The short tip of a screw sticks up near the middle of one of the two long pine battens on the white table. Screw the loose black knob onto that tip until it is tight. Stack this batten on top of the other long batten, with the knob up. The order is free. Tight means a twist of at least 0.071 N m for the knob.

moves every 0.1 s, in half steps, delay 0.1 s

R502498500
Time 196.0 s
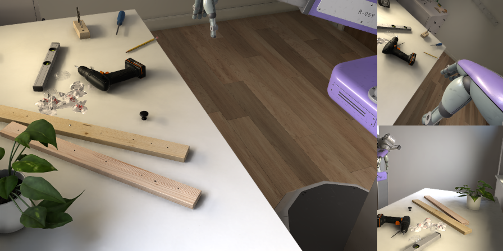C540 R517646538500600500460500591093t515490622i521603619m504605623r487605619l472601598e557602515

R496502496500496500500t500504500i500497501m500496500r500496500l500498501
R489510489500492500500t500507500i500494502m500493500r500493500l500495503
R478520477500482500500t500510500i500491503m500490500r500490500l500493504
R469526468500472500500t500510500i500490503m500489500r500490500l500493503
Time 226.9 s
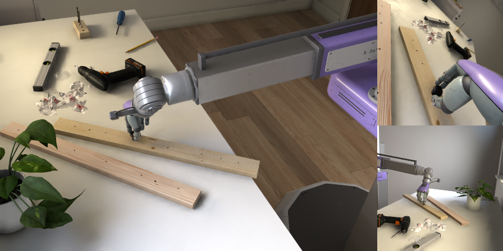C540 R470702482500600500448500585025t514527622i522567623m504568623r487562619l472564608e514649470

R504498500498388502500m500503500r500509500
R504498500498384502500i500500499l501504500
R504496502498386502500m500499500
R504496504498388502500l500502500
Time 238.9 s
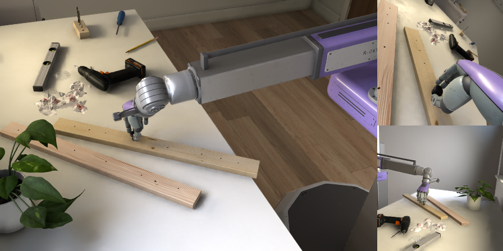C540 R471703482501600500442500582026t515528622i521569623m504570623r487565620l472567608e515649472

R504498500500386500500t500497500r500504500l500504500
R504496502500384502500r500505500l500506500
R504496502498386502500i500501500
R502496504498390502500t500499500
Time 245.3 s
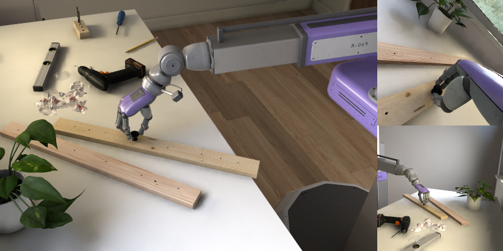C540 R471703483501600500402501482020t515532621i522566623m504566623r487562620l472564608e523649494

R498498498502614502500
R498498500502614502500
R498498502502616500500
R498498502502612500500
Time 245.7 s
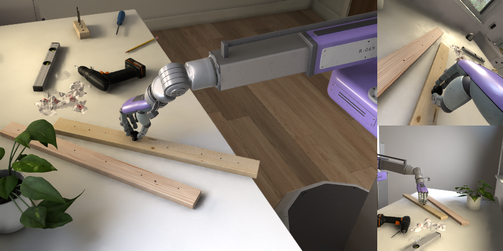C540 R471703482500600499414501551019t515532621i521566622m504566623r487562620l472564608e521649479

R498498502504604500500
R500498502504586498500t501507498i500497499m500497499
R500498502502560498500t500501500i500501500m500501500
Rt500499500r500501500l500501500
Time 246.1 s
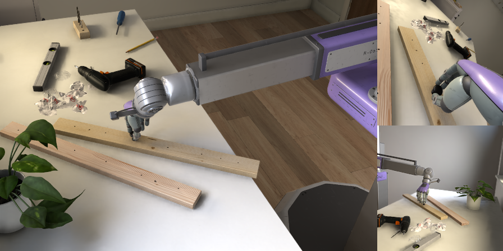C540 R470703483499600500470500595020t515531621i521566622m504566623r487562620l472564608e507650466

R502498502500494500500i500501500m500501500
R502498500500458500500t500499500i500501500m500501500r500502500l500502500
R502498500500428500500i500501500r500502500l500502500
R502498500500408500500t500497500i500503500m500503500r500504500l500503500
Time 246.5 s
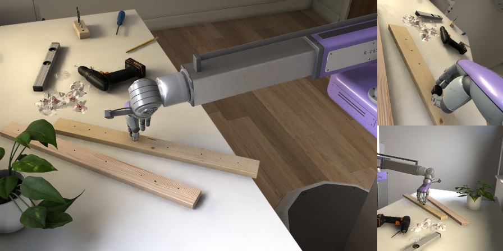C540 R470703482500600500469500595023t515529622i521568622m504568623r487563620l472565608e507650466

R504498500500392500500i500502500r500503500l500503500
R504498500500386500500i500501500
R504496500500386502500t500497500r500504500l500505500
R504496502498386502500r500505500
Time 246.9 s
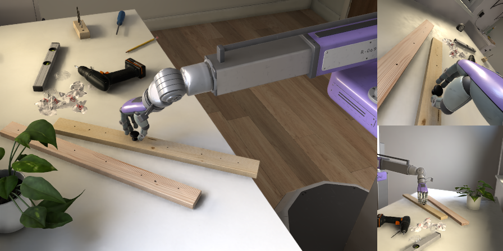C540 R471703482501600500413501550029t515527622i521570622m504571623r487567620l472569608e521649479

R504496504498388502500
R502496504498390502500i500501500
R502496504498388502500l500501500
R500496502498386500500
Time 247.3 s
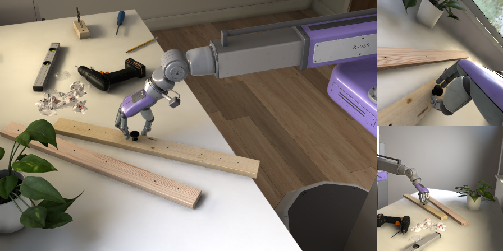C540 R471703483501600501408501462031t514524622i521570622m504571623r487572620l472573608e519649502

R500496502496384500500
R500496502496388500500
R500496504498396500500
R500496502498412500500t501503500m500497500r500496500l500499500
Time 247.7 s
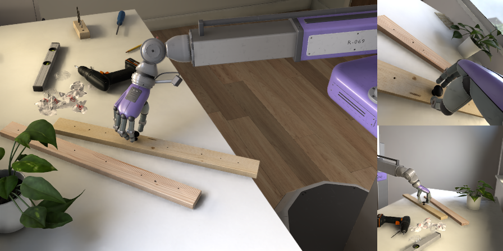C540 R472703483499600501465501406031t514524622i521571622m504571623r487572620l472574608e501649512

R500496502498436498500t501505500i500497500m500495500r500494500l500497500
R500496502498466498500i500493500r500494500l500496500
R502498500498504498500t500504500i500497500m500496500l500496500
R502498500500540500500i500498500l500496500
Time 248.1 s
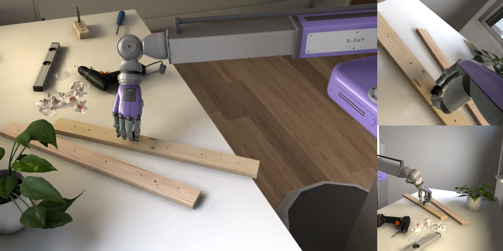C540 R471703483500600500502500400023t515528622i521567623m504566623r487566620l472570608e493650512

R502498500500570500500i500501500m500499500r500497500l500495500
R502498498500592500500t501508498i499498500m500498499
R502498498500606500500t502513495i499494499m501496498
R500498498500612502500t502513495
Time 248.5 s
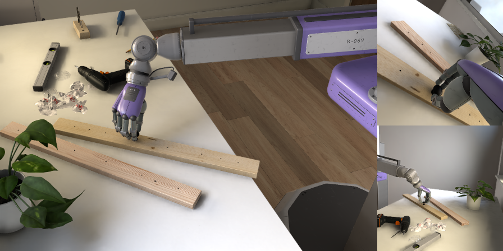C540 R471703483501600500450501413021t515530622i521567623m504566623r487563620l472565608e509649510

R500498498500616502500t501513496i500492498m501494498r500499500l500498500
R500498496500614502500i500491498
R500498496502610502500r500499500
R500498498502610502500
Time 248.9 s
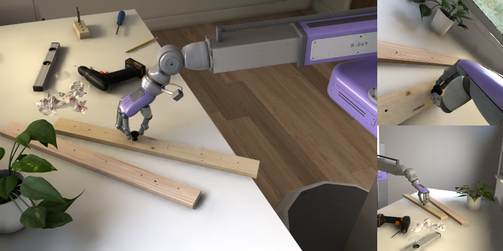C540 R471703483501600499403501478020t516531621i521566623m504566623r487562620l472563608e523649495

R498498498502614502500
R498498500502614502500
R498498500502614500500
R498498500502612500500
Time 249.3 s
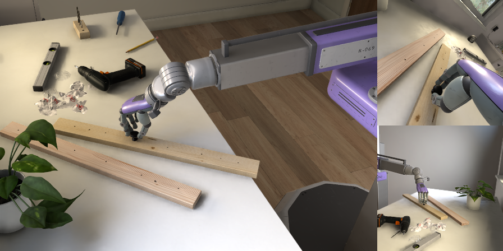C540 R471703483500600499417501556020t516531621i521566623m504566623r487561620l472563608e519649476

R498498500502608500500
R498498502502590500500t500508498i500496499m500496499
R498498502502566498500t500501500i500499500m500499500
R500498502502536498500t501500500i500501500m500501500r500501500l500501500
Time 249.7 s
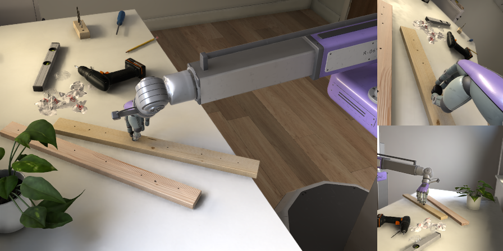C540 R470703483499600499474500596020t515531622i521566623m504566623r487561620l472563608e505650465

R502498500502500498500t500500499i500501500
R502498500500464498500t500500499i500501500m500501500r500502500l500502500
R502498500500434500500t500499500i500501500m500502500r500502500l500502500
R502498500500412500500t500497500i500503500m500504500r500504500l500504500
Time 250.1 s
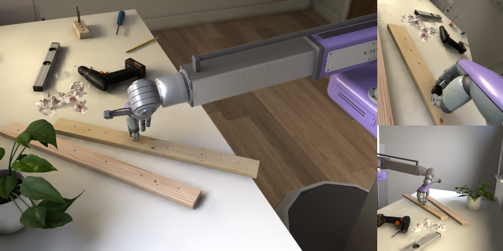C540 R470703482500600500466500594023t516529621i522568623m504567623r487563620l472564608e509650467

R502498500500396500500
R504498500498388502500t500496500i500501500r500503500l500503500
R504496500498386502500r500505500l500505500
R504496502498386502500r500505500l500506500
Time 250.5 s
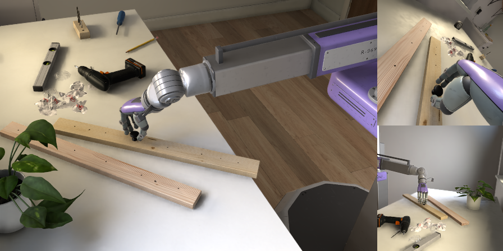C540 R471703482501600500415501553029t515526621i522571623m504571623r487566620l472568608e520650478

R504496502498388502500i499500500
R502496504498390502500i499501500
R502496504498388502500
R500498504498386500500
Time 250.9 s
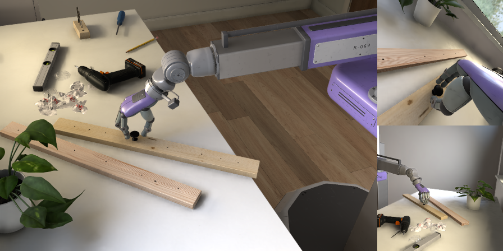C540 R471703483501600501406501465031t515524621i521571623m504571623r487571620l472574608e520649501

R500496502496386500500
R500496502496386500500
R500496502496394500500
R500496502498406498500t500502500m500497500r500496500l500499500
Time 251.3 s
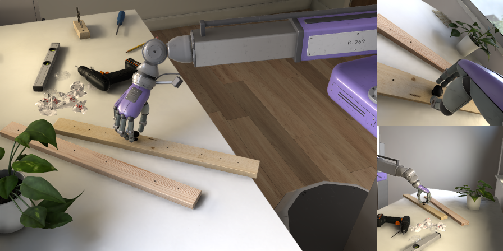C540 R471703483499600501462501407031t515524621i521571623m504571623r487571620l472574608e502650512

R500496502498432498500t500504500i500497500m500495500r500494500l500497500
R502496502498456498500m500495500r500494500l500496500
Rt500503500i500497500m500496500l500495500
R500498500500494498500t500503500i500497500l500496500
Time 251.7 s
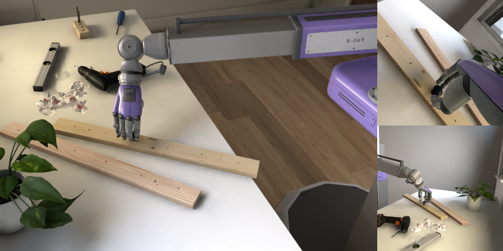C540 R471703483499600500505500400024t515528621i521568623m504566623r487565620l472570608e492650512

R500498500i500497500m500500499
Rt499500500i500499500m500499499l500498500
R502498502500504500500t500505499i500499500m500497499r500497500l500496500
R502498500500518500500t501511497i500496499m500495499
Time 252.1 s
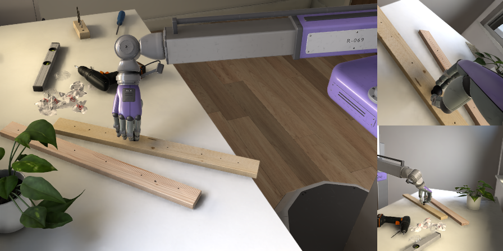C540 R471703483500600500506500400023t515528622i521566623m504566623r487564620l472566608e491650512

R502498500500538500500t501512496i500495499
R502498500500566500500t501512497i500494499m500494499r500498500l501498500
R502498498500588502500t501513496i500493499m500493498
R502498498500602502500
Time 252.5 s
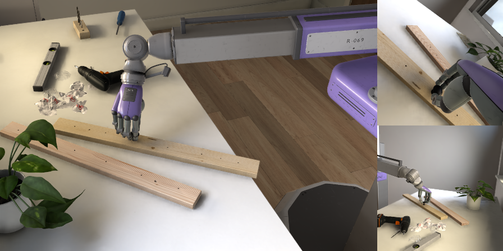C540 R471703483501600500478501402020t516531621i521566623m504566623r487561620l472563608e499650512

R502498498500612502500t500513496i500492499m501492498r500499500l500499500
R502500498500614502500m501493498
R500500498502614502500t500511496i499493498
R500500498502612502500t501508497i499495498m500494498
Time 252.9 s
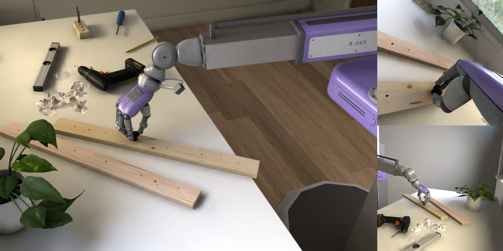C540 R471703483501600500411501455019t515531622i521565623m504565624r487560620l473562608e520649500

R500500498502610502500t501505498i499497499m500495498
R500498498502612502500t501505499
R500498500502614500500t501510497i500495499m500494498
R498498500502614500500t501514496i500492499m501493498
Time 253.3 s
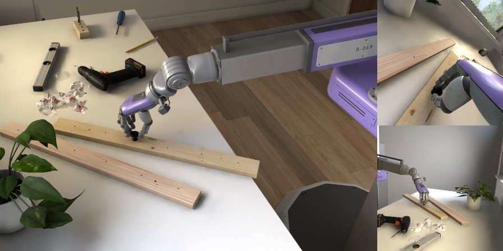C540 R471703482501600499403501525020t515530621i521566623m504565623r487560620l473561608e523649486

R498498500502614500500
R500498500502606500500
R500498502502596498500t501509497i500495498m500495498
R500498502502572498500t500503499i500499499m500498499
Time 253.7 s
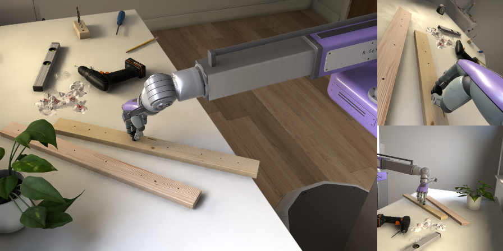C540 R471703483499600499451501587019t515531622i521565623m504565624r487560620l473561608e512649469

R500498500502542498500t500499500i500501500m500501500
R502498500502506498500r500501500l500501500
R502498500500472498500t500499500i500501500m500501500r500502500l500502500
R502500500500438500500i500501500m500501500r500502500l500502500
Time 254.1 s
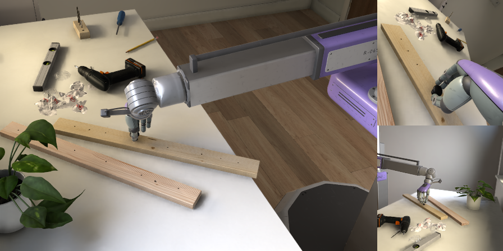C540 R470703483500600500481500598023t515529622i521567623m504567624r487560620l473562608e503650464

R502500500500414500500t500497500i500503500m500503500r500504500l500504500
R504498500500398500500t500495500i500504500m500506499r500507500l500507500
R504496500500390500500m500504499r500509500l500509500
R504496500498386502500m500501499l500507500
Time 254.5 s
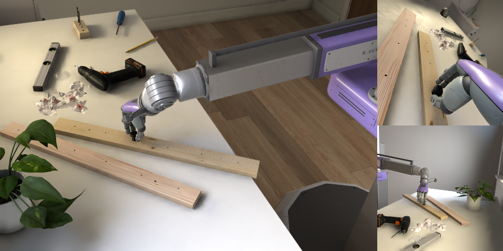C540 R471703482501600500424500565030t515525622i521571623m504571623r487566620l473568608e520649477

R504498502498386502500m500499500
R504498502498388502500
R502496504498390502500
R502496504498388502500
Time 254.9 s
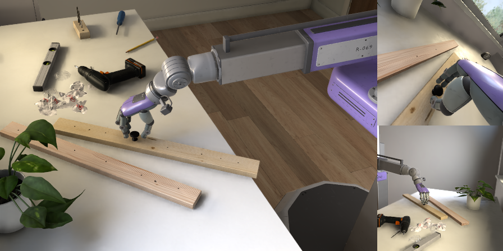C540 R471703482501600501401501488032t515524622i521571623m504571623r487571620l472573608e522649496

R502496504498386500500
R500496502498386500500
R500496502496386500500
R500496502496392500500
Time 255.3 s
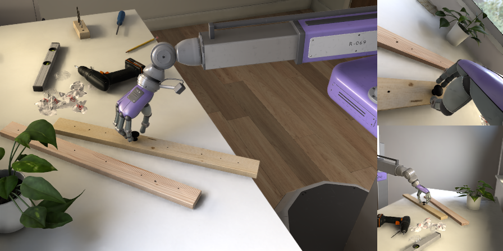C540 R471703483500600502440501420032t515524622i521572623m504571623r487571620l472574608e508649510

R500496504496402500500t500501500i500498500m500498500r500497500
R500496502498426498500t500505500i500495500m500495500r500494500l500497500
R500496502500454498500m500495500r500494500
R502498500500490498500t500504500i500495500m500495500l500497500
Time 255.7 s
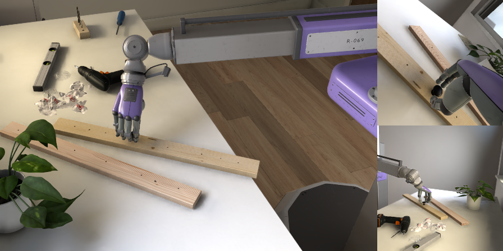C540 R471703483499600500498500400026t515527622i521568623m504568623r487567620l473572608e493650512

R502498500498524498500t500503500l500496500
R502498500498558500500t500504499m500499500r500496500l500493500
R502498500500584500500t501510497i499495499m500498499
R502498498502602500500t502514495i499493498m500497498
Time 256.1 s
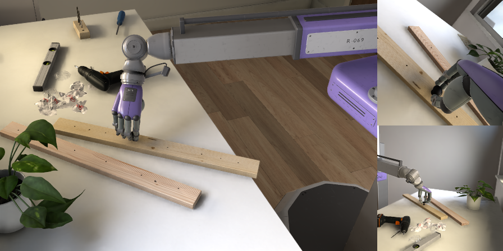C540 R471703483500600500474500403022t515529622i521566623m504566623r487563620l472565608e503650512

R502498498500610500500m500496498
R500498498500612502500t501513496i500490498m500494498r500498500l500498500
R500498498500614502500
R500498498502612502500
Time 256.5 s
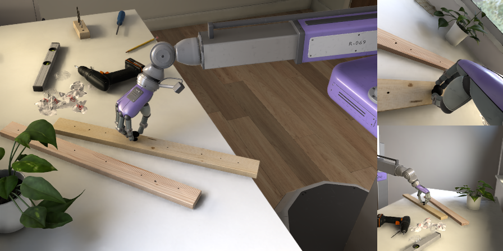C540 R471703483501600500418501442020t516531621i521566623m504566623r487561620l472563608e516649505

R500498498502612502500
R498498498502612502500
R498498498502614502500
R498498500504614502500
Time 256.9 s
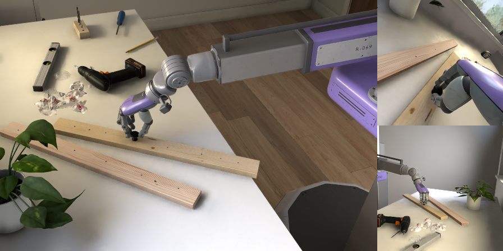C540 R471703482501600499405501530020t515531621i522565623m503565623r487559620l472562608e522649482

R498498502504616500500
R498498502502608500500
R500498502502598500500t501510497i499493499m501495499
R500498502502576498500t500504499i500498500m500498500
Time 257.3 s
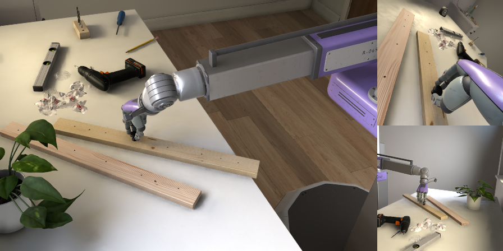C540 R470703483500600499447500585020t515530621i522565623m504565623r487559620l472562608e513650470

R500498502502550498500t500499500i500501500m500501500
R500498500500514498500r500501500l500501500
R502498500500480500500i500501500r500502500l500502500
R502498500500446500500t500499500i500501500m500501500r500502500l500502500
